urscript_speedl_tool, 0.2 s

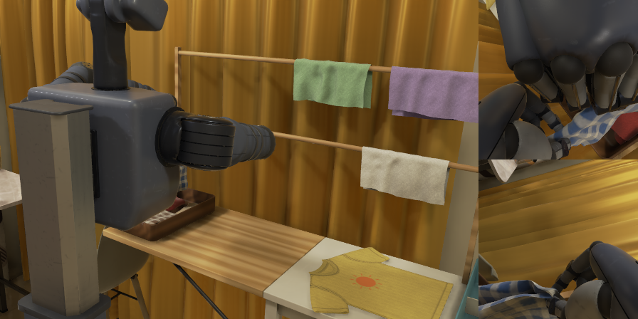R -234 491 1587, 12 71 69, -77 -37 52, 0, tips 15 40 123, 16 55 124, 7 45 63, -11 43 56, -22 41 51. L -191 492 1653, -10 87 48, -77 -37 52, 0, tips 15 -39 123, 16 -56 124, 7 -44 65, -10 -42 58, -21 -41 52. Base. Camera 680, 1 28 96, 100 -4 0

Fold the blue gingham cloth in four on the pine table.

speedl(in_tool([0.003, 0.015, 0.005, 0.00, 0.00, 0.00]), a=5) # right
rq_move(255) # right
set_thumb([0.000, 0.000, 0.000]) # right
set_index([0.000, 0.000, 0.000]) # right
set_middle([0.000, 0.000, 0.000]) # right
set_ring([0.000, 0.000, 0.000]) # right
set_little([0.000, 0.000, 0.000]) # right
speedl(in_tool([0.003, 0.017, 0.005, -0.01, 0.01, 0.01]), a=5) # left
rq_move(255) # left
set_thumb([0.000, 0.000, 0.000]) # left
set_index([0.000, 0.000, 0.000]) # left
set_middle([0.000, 0.000, 0.000]) # left
set_ring([0.000, 0.000, 0.000]) # left
set_little([0.000, 0.000, 0.000]) # left
set_base([0.000, 0.000, 0.00])
